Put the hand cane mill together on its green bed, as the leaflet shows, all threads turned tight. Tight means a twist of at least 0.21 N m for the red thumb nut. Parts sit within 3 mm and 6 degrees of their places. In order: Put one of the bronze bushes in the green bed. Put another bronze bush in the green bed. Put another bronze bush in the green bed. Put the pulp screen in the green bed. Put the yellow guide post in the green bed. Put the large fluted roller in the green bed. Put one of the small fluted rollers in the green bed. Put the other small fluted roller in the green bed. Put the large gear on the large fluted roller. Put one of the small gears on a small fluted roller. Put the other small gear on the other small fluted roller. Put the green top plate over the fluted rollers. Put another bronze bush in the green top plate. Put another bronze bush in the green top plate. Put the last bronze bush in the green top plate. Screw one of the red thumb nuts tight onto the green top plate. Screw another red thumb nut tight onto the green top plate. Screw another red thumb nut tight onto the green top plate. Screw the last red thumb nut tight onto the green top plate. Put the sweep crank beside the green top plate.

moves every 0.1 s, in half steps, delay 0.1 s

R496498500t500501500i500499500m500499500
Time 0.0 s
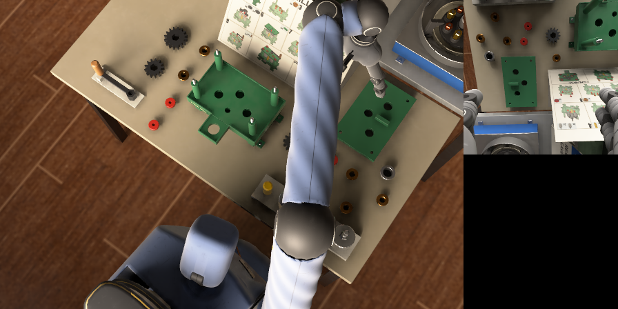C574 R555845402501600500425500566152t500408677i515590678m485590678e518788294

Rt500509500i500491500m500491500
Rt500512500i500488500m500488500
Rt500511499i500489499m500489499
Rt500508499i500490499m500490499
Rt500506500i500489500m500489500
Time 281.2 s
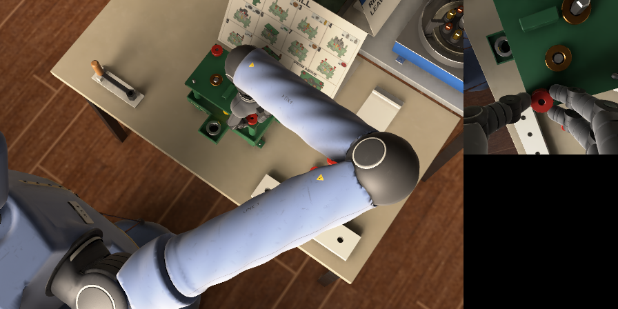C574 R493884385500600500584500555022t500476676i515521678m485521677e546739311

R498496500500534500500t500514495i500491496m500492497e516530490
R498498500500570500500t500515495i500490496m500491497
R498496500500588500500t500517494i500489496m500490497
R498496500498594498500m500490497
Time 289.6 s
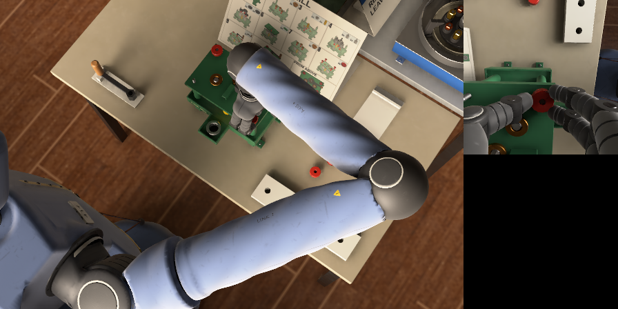C574 R494884386500600500432500427020t500478675i515520677m485520677e553754307

R498498500500596498500e504508496
R498498500500594500500e498494498
R498496500500594500500
R498496500498594500500e506514494
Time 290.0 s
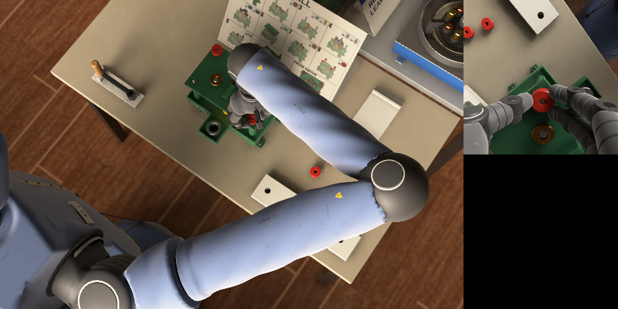C574 R494884386500600500400500499020t500478675i515520677m485520677e554756306

R498498502498596500500
R498498502500598498500e506516496
R498496502500598498500
R498498502500598500500e506516494
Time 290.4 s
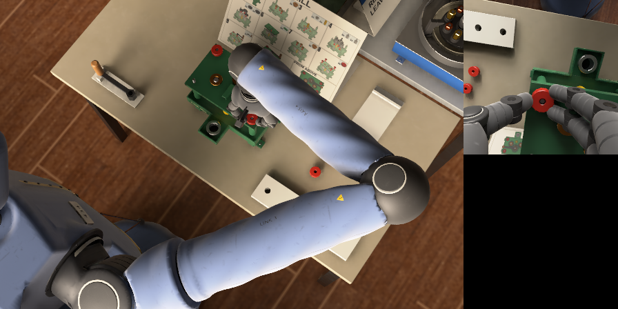C574 R494884385500600500424500565019t500478675i515520677m485520677e555759306

R498498502500598500500
R500496504500586498500
R504498506500552498500
Ri500489495m500483493
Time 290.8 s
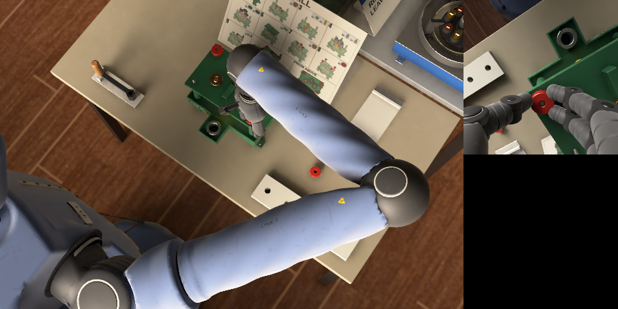C574 R493884385500600500472500596019t500478676i515517677m485522677e555761306

R506496504
hold
Rt500514495i500493497m500489496
Rt500503499i500498499m500497499
Rt500499500i500501500m500501500
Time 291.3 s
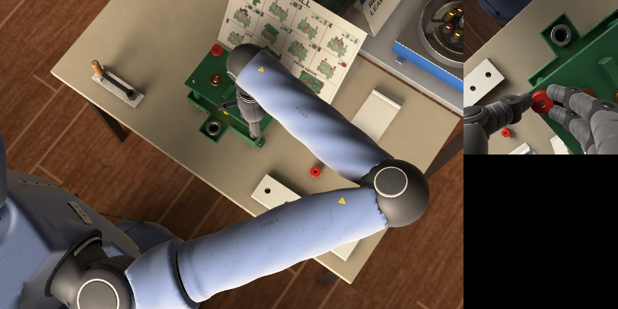C574 R493884385500600500479500598020t500477676i515517677m485522677e555762306

Rt500498500i500502500m500502500
Rt500498500i500502500m500504501
Rt500496500i500506500m500506501
Rt500493500i500509500m500506500
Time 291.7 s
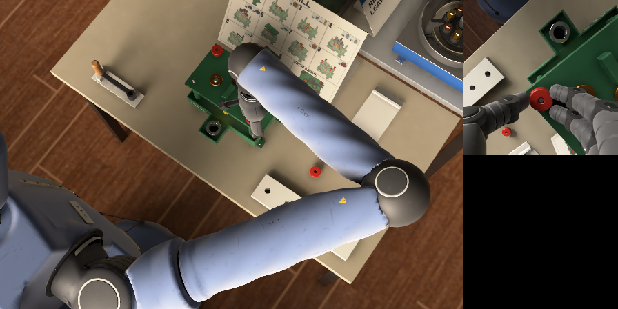C574 R494884386500600500481500598029t500473676i515523677m485525678e556762305

Rt500495500i500510500m500505500
Rt500498500i500505500
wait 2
R498498500
hold
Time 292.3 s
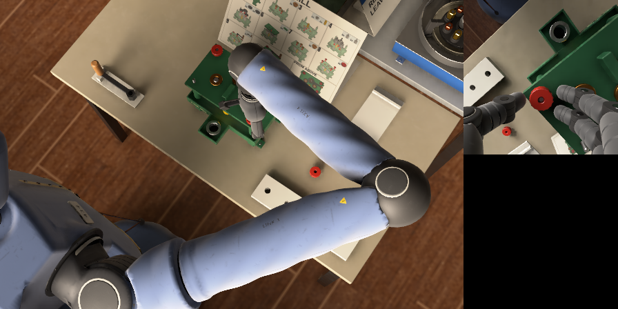C574 R494884386500600500481500598039t500468676i515531677m485530678e556762305

hold
R496494500
R496484500e498492496
R498468500500498500500e498480488
R504446504500492500500e496466482
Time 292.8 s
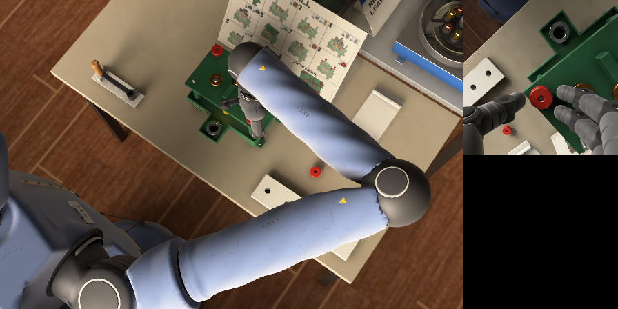C574 R494881386500600500480500598039t500468676i515531677m485530678e555759305

R512438504500480500500e488440480
R532454501500456500500e488440472
R548480491500436500500e501470460
R554508477500428500500e513502454
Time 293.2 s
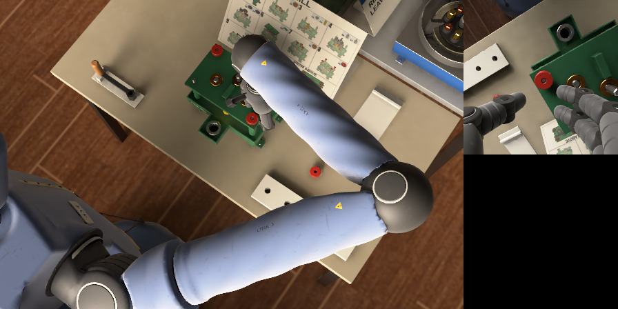C574 R499872386500600500458500591039t500468676i515531677m485530678e553749301

R553528467500426500500
R547538463500424500500e523538452
R543540463500424498500
R543542465502424498500
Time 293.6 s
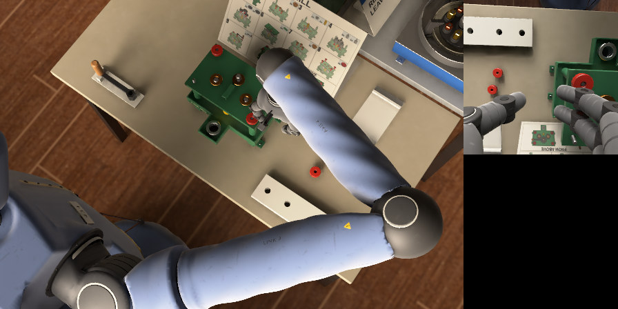C574 R512880378499600500412500548039t500468676i515531677m485530678e557754289

R541544465502424498500
R541548467500426498500e513524466
R541548471500426498500e511520470
R540550473500424500500e510524472
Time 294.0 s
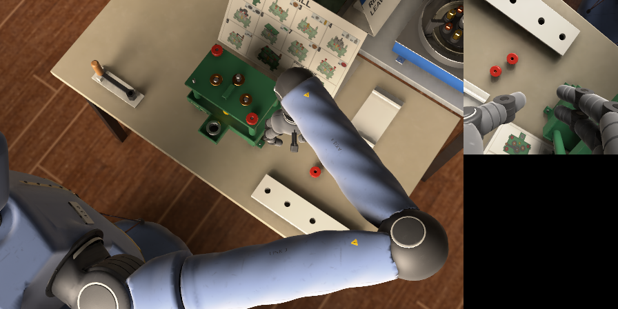C574 R521889372500600500400500500039t500468676i515531677m485530678e560758283

R536554473500424500500e510526476
R536554477502426498500e510532476
R536556479502426498500e512544474
R536556479502426500500e508540482
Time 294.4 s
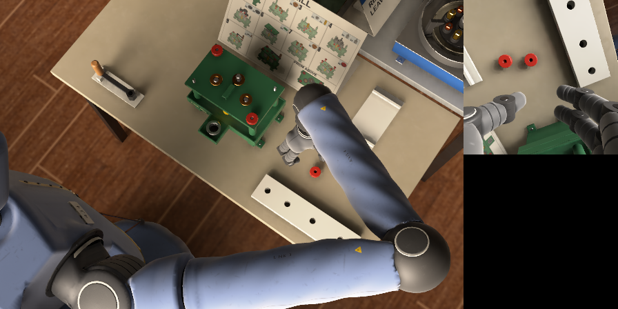C574 R531903366500600500419500441039t500468676i515531677m485530678e562766277

R534558481502426500500e508538484
R534562481502432498500e512568474
R532564481502446498500e515592464
R520556484500468500500e513586468
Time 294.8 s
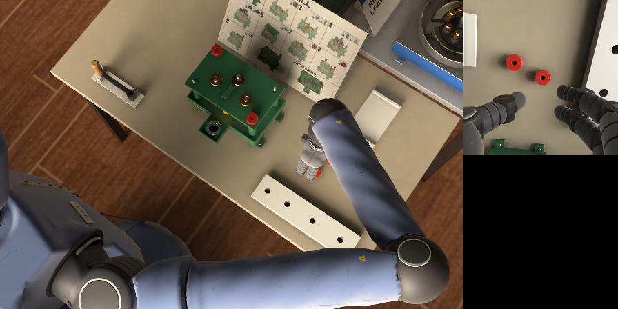C574 R538915363500600499454499411039t500468676i515531677m485530678e564773274

R510540492e508562478
R502520498502498498500e502536492
hold
hold
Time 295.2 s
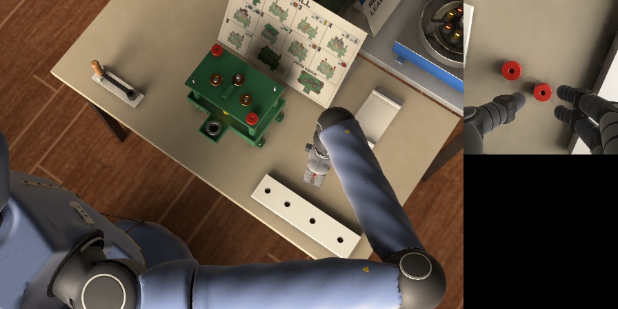C574 R541923361500600500462500407039t500468676i515531677m485530678e566786269

hold
R496514498
R494532496
R494538498
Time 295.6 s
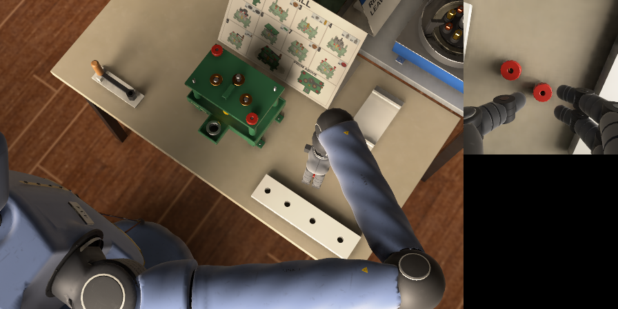C574 R540926361500600500462500407039t500468676i515531677m485530678e566787269

R496534500
R496526500
R496516500
hold
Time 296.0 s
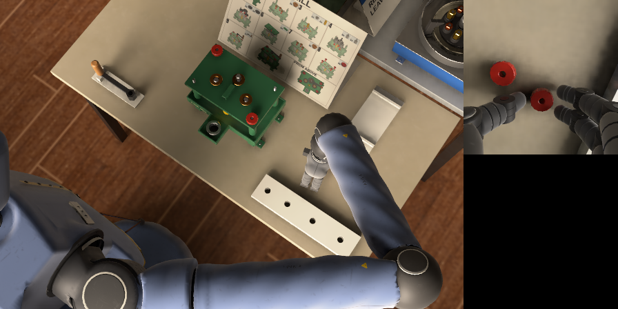C574 R540933361500600500462500407039t500468676i515531677m485530678e566792271

hold
R498498500i500500501
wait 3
Rt500507500i500492500m500492500
Rt500511500i500488500m500489500
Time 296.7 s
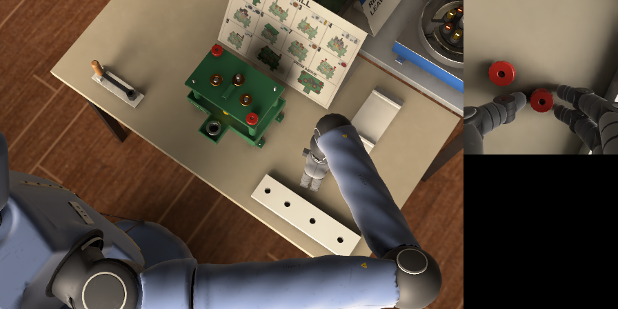C574 R540933361500600500462500407039t500469676i515531678m485530678e566792271

Rt500511500i500488500m500489500
Rt500502500i500498500m500498500
Rt500508497i500494498m500495498
Rt500515493i500489495m500489495
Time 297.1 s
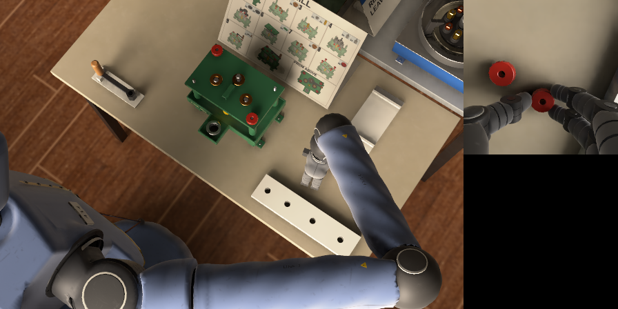C574 R540933361500600500462500407023t500476677i515523678m485522678e566792271

Rt500518493i500486495m500487495
Rt500518493i500485495m500486495
hold
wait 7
R498490500
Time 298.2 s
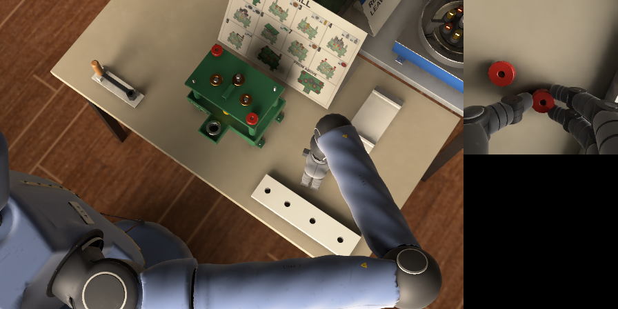C574 R540933361500600500462500407020t500478676i515522678m485521677e566792271

R498478500
R496458502500496500500e500476494
R494438506500488500500
R492426514500470498500
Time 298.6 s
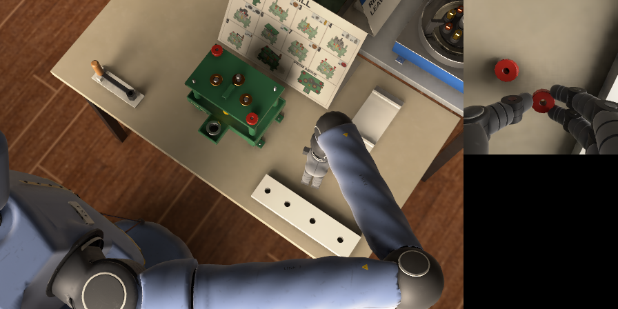C574 R540927361500600500464500407020t500478676i515522678m485521677e566789270

R486424520498446500500
R486420526498432500500e496452514
R484422528500426500500e492450520
R481426530500424500500e492454522
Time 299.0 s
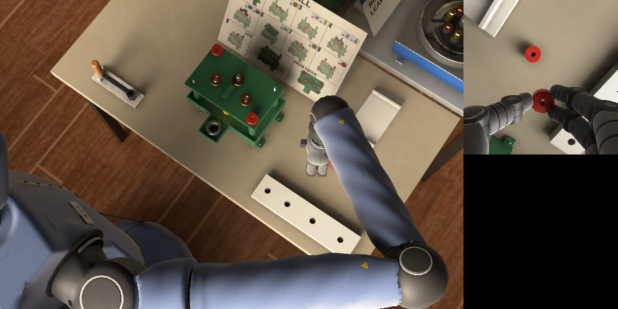C574 R537909366500600500512500401020t500478676i515522678m485521677e564777273

R479428534500424500500e492458526
R473434538500426500500e489458536
R469438541498426500500e489458540
R467442547498426500500e487460546
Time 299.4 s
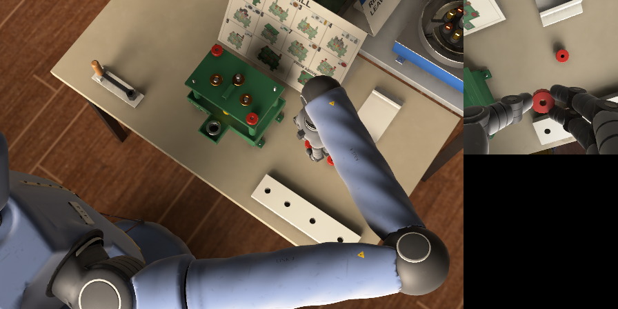C574 R532895374500600500564500423020t500478676i515522678m485521677e562767280

R463446551500424500500e485462548
R461452551500424500500e483464552
R459454553500426500500e481464556
R457458553500426502500e479466556
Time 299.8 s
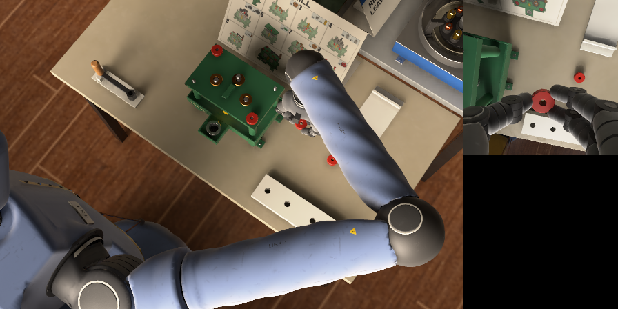C574 R525886384500600500593500463020t500478676i515522678m485521677e559760288

R459458555500426502500
R457460557500430500500
R453462559500436500500
R457474553502452500500
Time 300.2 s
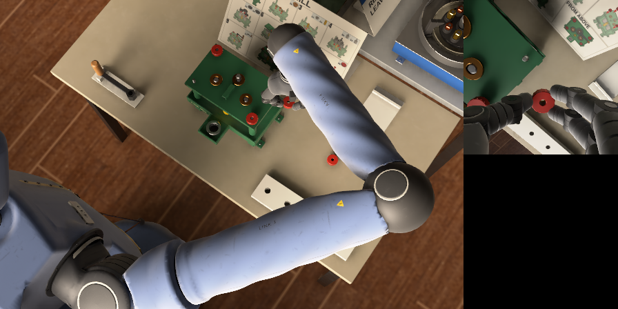C574 R515877398500600500598500522020t500478676i515522678m485521677e552750305

R469494537502476500500
R482506520
R492504508
R498500500500500500500
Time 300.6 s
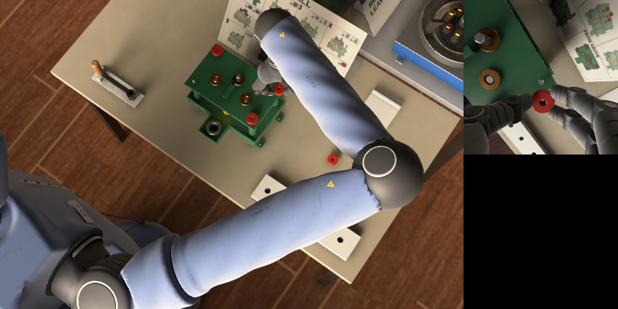C574 R511877404500600500595500532020t500478676i515522678m485521677e550750311

R498498498
hold
R492500508e496500510
R486506520
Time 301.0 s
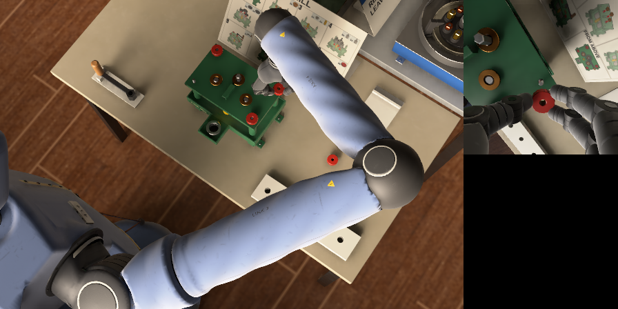C574 R511877404500600500595500532020t500478676i515522678m485521677e549750312

R484510524
R490512514
R496510502
R498506496
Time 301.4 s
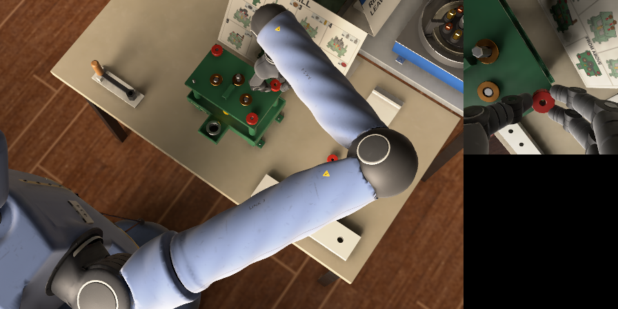C574 R509880408500600500595500532020t500478676i515522678m485521677e548751316

R498504498
R496504500
R496506500
hold
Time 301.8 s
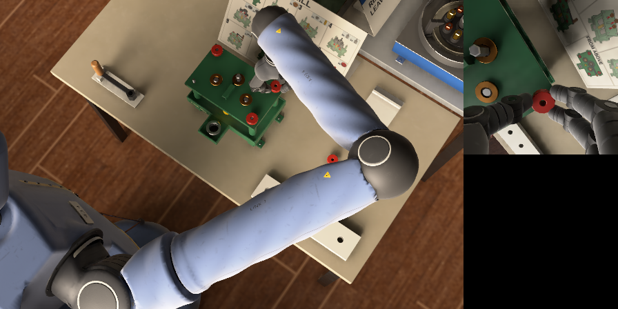C574 R509881407500600500595500532020t500479675i515522678m485521677e549752316

hold
R498502500
R498500502
hold
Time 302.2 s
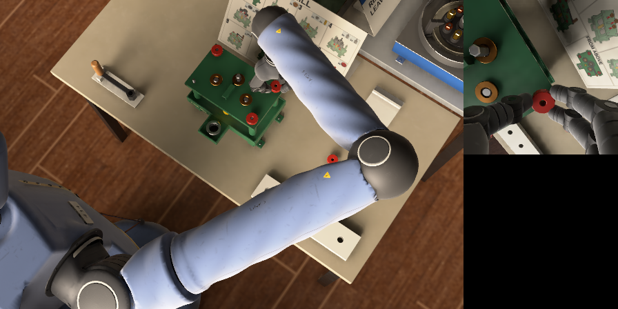C574 R509881408500600500595500532020t500479675i515521678m485521677e549752316

R494502500
hold
R496496498
R498494496
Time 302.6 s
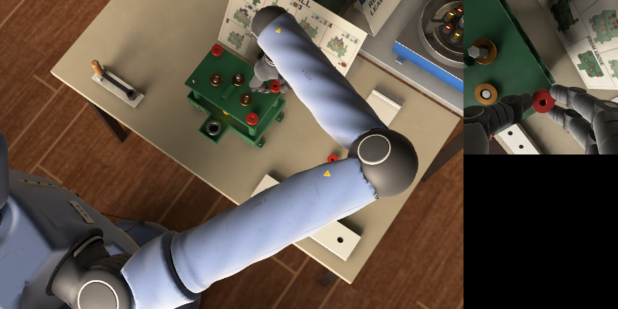C574 R509882408500600500595500532020t500479675i515522678m485521677e549752316

hold
hold
R500498500
hold
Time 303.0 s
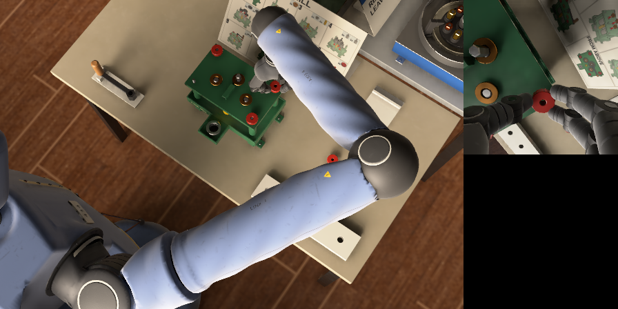C574 R509881407500600500595500532020t500479676i515522678m485521677e549752316

R498496500
hold
hold
R498500498
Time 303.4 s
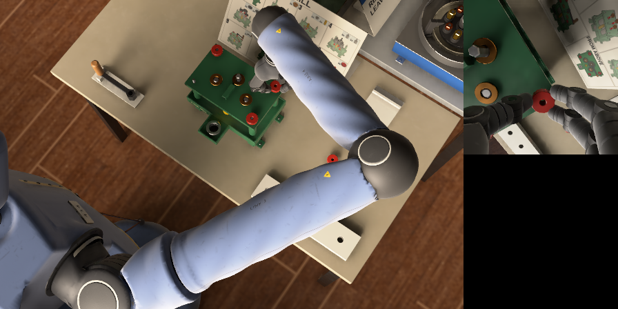C574 R509881408500600500595500532020t500479676i515522678m485521677e549752316

hold
R498500498
hold
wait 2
R498502500
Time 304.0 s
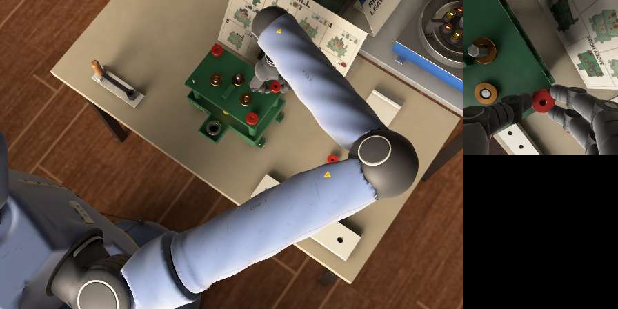C574 R509882408500600500595500532020t500479676i515522678m485521677e549752316

R498506500
R498508498
R498506498500506500500
R498504500500540500500
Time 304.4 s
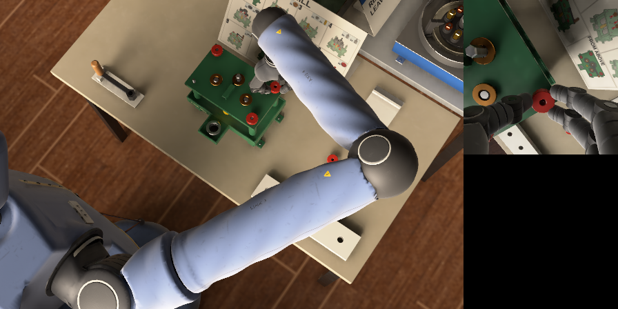C574 R509883408500600500595500532020t500478676i515521678m485520677e549753316

R498502500500576500500e508522498
R498502500500594500500
R498502502498598500500
R498502502498600500500
